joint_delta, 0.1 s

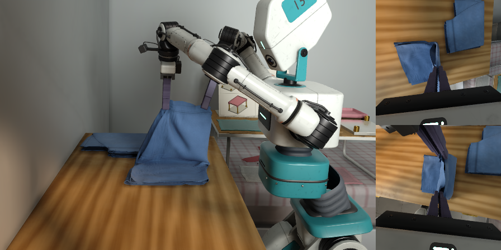R joints 149 48 -102 126 -54 78 76, 332 -117 1011, 30 21 -93, 4 -98 -21, 3. L joints 121 -3 -91 57 123 -91 66, 467 -106 1011, 2 -24 -97, 4 -97 24, 6. Torso joints 198. Base. Camera 438 1447 1288, -3 -98 -22, -100 2 4

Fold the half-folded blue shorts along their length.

R502500500501500501506497 L500499501500500500502500 B500500500
